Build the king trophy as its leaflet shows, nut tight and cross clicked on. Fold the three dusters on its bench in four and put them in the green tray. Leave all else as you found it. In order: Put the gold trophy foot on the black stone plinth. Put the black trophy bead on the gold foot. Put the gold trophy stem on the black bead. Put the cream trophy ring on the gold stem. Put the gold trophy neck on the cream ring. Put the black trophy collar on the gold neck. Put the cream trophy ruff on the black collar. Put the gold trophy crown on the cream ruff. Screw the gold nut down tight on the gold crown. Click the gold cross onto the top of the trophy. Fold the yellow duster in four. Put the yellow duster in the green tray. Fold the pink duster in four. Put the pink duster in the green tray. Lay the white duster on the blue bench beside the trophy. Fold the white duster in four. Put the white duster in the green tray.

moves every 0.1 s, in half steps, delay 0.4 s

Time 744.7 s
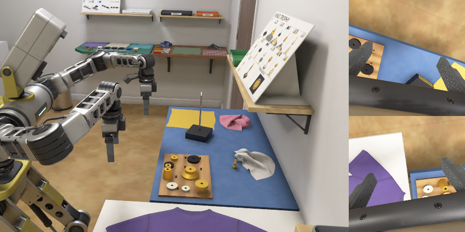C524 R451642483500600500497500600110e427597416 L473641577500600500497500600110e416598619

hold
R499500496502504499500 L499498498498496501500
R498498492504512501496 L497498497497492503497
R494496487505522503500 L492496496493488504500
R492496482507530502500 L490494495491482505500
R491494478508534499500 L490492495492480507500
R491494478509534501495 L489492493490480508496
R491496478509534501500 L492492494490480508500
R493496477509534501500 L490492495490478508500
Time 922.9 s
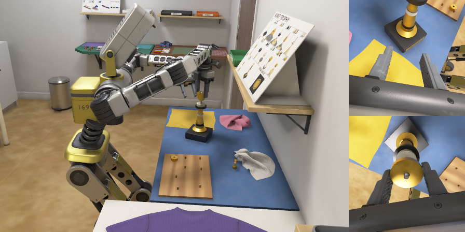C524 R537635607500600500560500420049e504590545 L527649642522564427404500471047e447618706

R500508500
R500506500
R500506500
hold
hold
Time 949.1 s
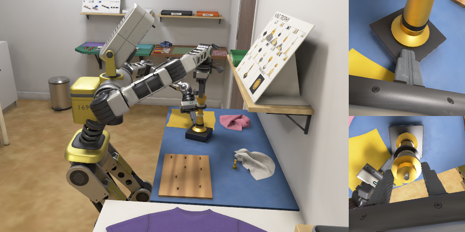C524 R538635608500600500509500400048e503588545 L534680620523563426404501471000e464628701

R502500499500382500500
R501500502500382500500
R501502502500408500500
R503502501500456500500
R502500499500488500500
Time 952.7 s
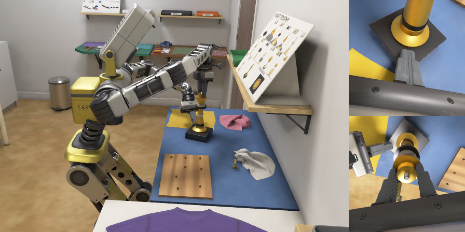C524 R538635608500600500529500404031e503590546 L534680620523563426404501471000e464628701

R501500502500580500500
R500500500500580500500
R500500500500578500500
R501500502500578500500
R501500502500578500500
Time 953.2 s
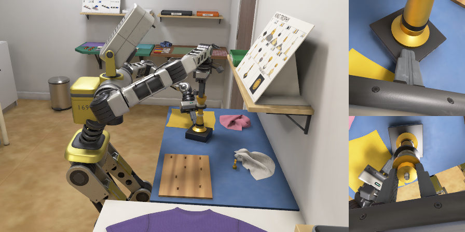C524 R538635608500600500450500414031e503588545 L534680620523563426404501471000e464628701

R501500502500578500500
R500500500500580500500
R500500500500580500500
R501500502500560500500
R501500502500528500500
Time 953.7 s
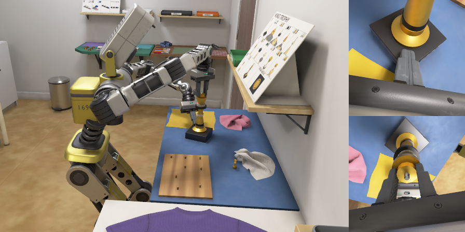C524 R538635608500600500407500463031e502586545 L534680620523563426404501471000e464628701

hold
hold
R501500502500500500517
hold
R502502499
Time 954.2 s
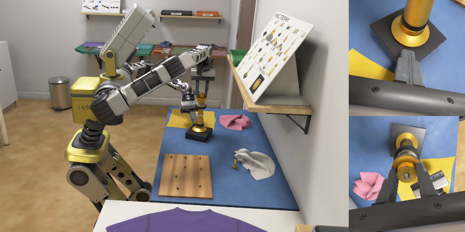C524 R538635608500600500400500505031e501585546 L534680620523563426404501471000e464628701

hold
hold
hold
R503500501500474500500
R502500499500426500500
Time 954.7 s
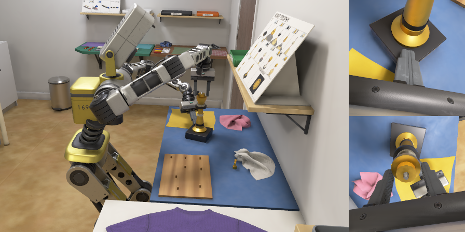C524 R537635608501600501400501505048e501585546 L534680620523563426404501471000e464628701

R502502499500392500500
R501502502500382500500
R501502502500382500500
R502500499500382500500
R502500499500382500500
R503500501500382500500
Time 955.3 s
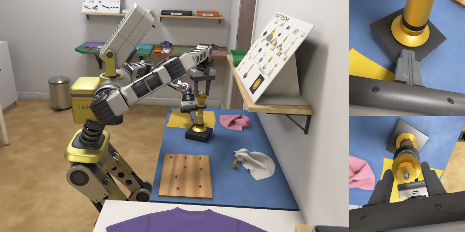C524 R538635608500600501420501440048e502587545 L534680620523563426404501471000e464628701

R501502502500380500500
R501502502500380500500
R502502499500382500500
R502502499500382500500
R502502499500382500500
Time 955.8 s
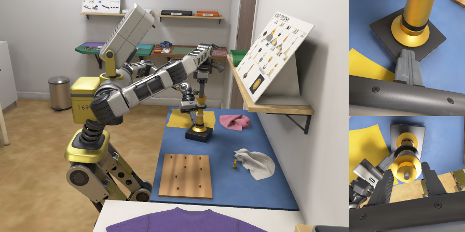C524 R537635608499600500520500402048e504591545 L534680620523563426404501471000e464628701

R501500502500382500500
R501500502500408500500
R502502499500454500500
R502502499
hold
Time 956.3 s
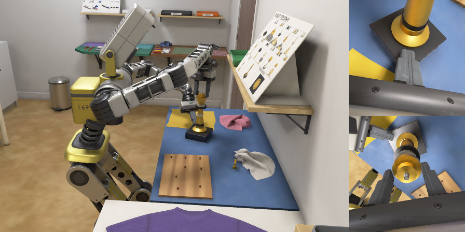C524 R538635608500600500593500464048e504593546 L534680620523563426404501471000e464628701

hold
hold
R501500502500500500495
hold
R501502502500500500495
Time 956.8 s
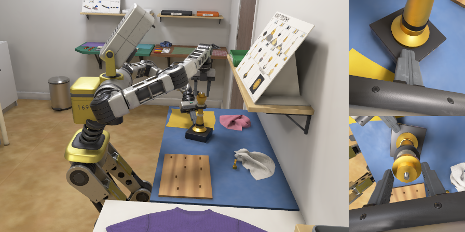C524 R538635608500600499600500495048e505593545 L534680620523563426404501471000e464628701

R502502499
R502502499500500500495
hold
R501500502501500502495
hold
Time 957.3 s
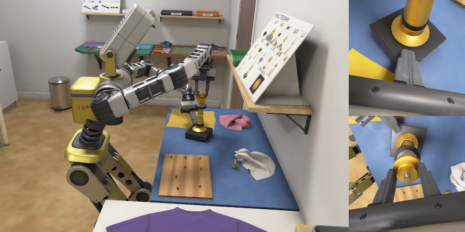C524 R537635608500600499600500495032e505593545 L534680620523563426404501471000e464628701

R501500502500500500495
hold
R501500502500500500495
R500500500500500500504
hold
hold
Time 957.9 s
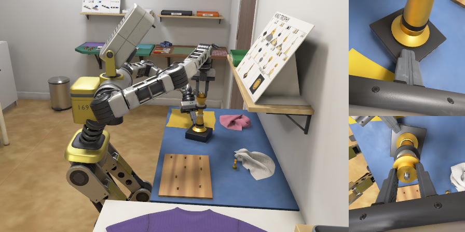C524 R538635608500600500600500495031e505593545 L534680620523563426404501471000e464628701

R501500502500506500500
R501500502498534501500
R501500502498564501500
R500500500500576500500
R500500500500578500500
R501500502500578500500
R501500502500580500500
R503500501500580500500
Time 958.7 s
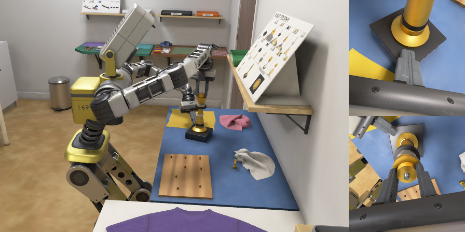C524 R538635608500600499590500457031e504593546 L534680620523563426404501471000e464628701

R503500501500578500500
R503500501500578500500
R502500499500580500500
R502500499500580500500
R502500499500578500500
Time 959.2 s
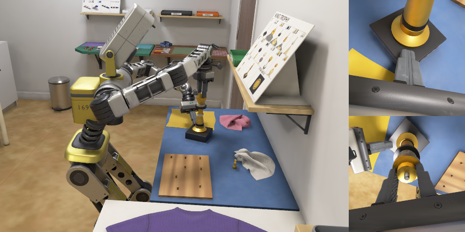C524 R537635608499600500537500407031e504591545 L534680620523563426404501471000e464628701

R503500501500578500500
R503500501500580500500
R503500501500580500500
R502500499500578500500
R502500499500578500500
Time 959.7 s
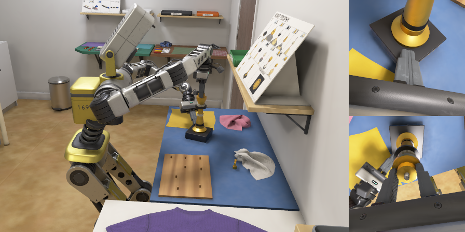C524 R538635608500600501457500410031e503590545 L534680620523563426404501471000e464628701

R502500499500580500500
R502500499500580500500
R503500501500578500500
R503500501500572500500
R502500499500546500500
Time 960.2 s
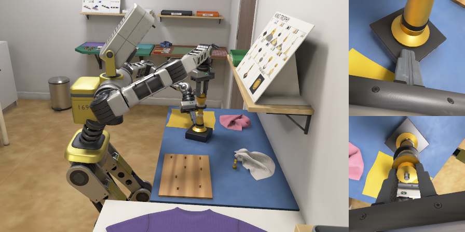C524 R538635608500600501407501464031e503588545 L534680620523563426404501471000e464628701

hold
hold
hold
R502500499500500500517
hold
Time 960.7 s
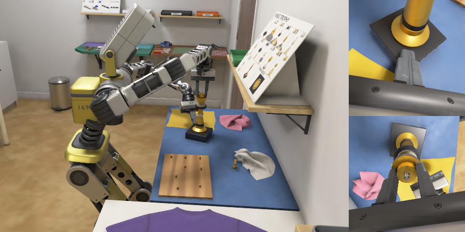C524 R538635608501600501400501505031e502586545 L534680620523563426404501471000e464628701

hold
R501502502
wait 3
R501502502500474500500
R501502502500426500500
R500500500500392500500
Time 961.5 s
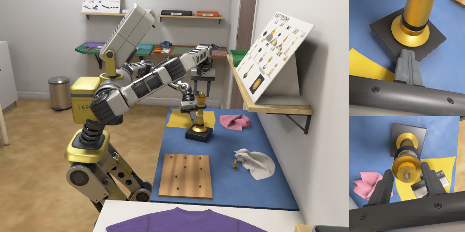C524 R538635608501600501400501505048e502586545 L534680620523563426404501471000e464628701

R502500499500382500500
R502502499500382500500
R503502501500382500500
R501500502500382500500
R500502500500382500500
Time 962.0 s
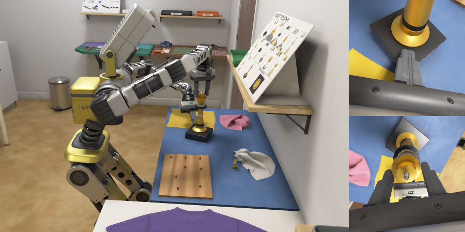C524 R537635608500600501420501439048e503589545 L534680620523563426404501471000e464628701

R502502499500380500500
R502502499500380500500
R501500502500382500500
R501500502500382500500
R501502502500382500500
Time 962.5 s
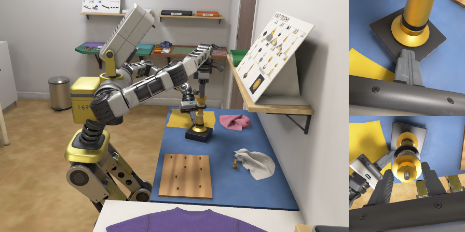C524 R538635608499600500531501405048e504592545 L534680620523563426404501471000e464628701

R502502499500382500500
R502502499500408500500
R503500501500456500500
R501500502500488500500
hold
